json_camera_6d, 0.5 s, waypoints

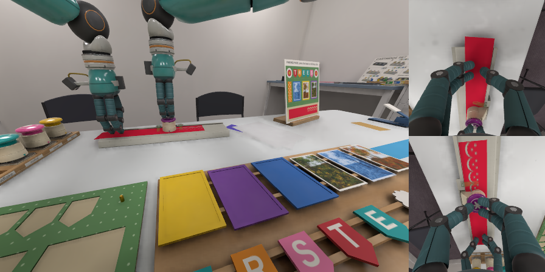R -107 -69 402, -1 92 39, 19 39 -90, 7, tips 0 -14 146, 12 10 145, -12 10 145. L -247 -26 387, 0 91 41, -21 -40 89, 9, tips 0 14 145, 12 -12 146, -12 -13 147. Base. Head -14 24. Camera 931, 0 -91 -40
{"right": {"position": [-0.107, -0.069, 0.402], "rotation": [0.982, -0.061, 0.176, 0.186, 0.389, -0.902], "gripper": 0.007, "thumb": [0.000, -0.014, 0.146], "index": [0.012, 0.010, 0.145], "middle": [-0.012, 0.010, 0.145]}, "left": {"position": [-0.247, -0.026, 0.387], "rotation": [-0.977, 0.087, -0.196, -0.214, -0.400, 0.891], "gripper": 0.009, "thumb": [0.000, 0.014, 0.145], "index": [0.012, -0.012, 0.146], "middle": [-0.012, -0.013, 0.147]}, "base": [0.000, 0.000, 0.000], "head": [-0.250, 0.419]}

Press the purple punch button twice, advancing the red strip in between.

{"right": {"position": [-0.107, -0.069, 0.405], "rotation": [0.982, -0.070, 0.173, 0.186, 0.386, -0.903], "gripper": 0.016, "thumb": [0.000, -0.013, 0.146], "index": [0.012, 0.020, 0.150], "middle": [-0.012, 0.021, 0.150]}, "left": {"position": [-0.248, -0.025, 0.389], "rotation": [-0.977, 0.088, -0.196, -0.215, -0.398, 0.892], "gripper": 0.009, "thumb": [0.000, 0.014, 0.145], "index": [0.012, -0.012, 0.146], "middle": [-0.012, -0.013, 0.147]}, "base": [0.000, 0.000, 0.000], "head": [-0.249, 0.419]}
